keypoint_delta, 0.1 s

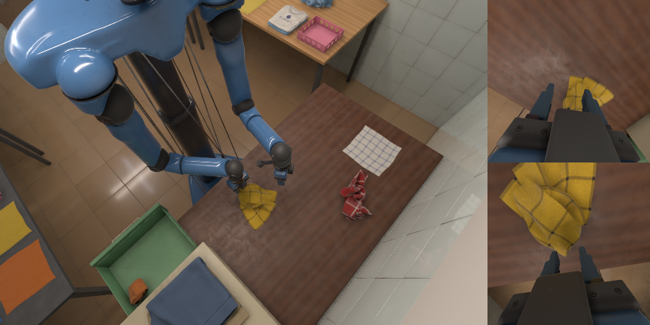R -115 1140 403, 0 100 0, -71 0 -70, 40. L 88 1040 411, 9 100 -3, -27 0 -96, 56. Base. Camera 1232, -8 90 42, 100 8 0

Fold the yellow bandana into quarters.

R502497492506501507492500493 L498505498502500516494501485 B500500500
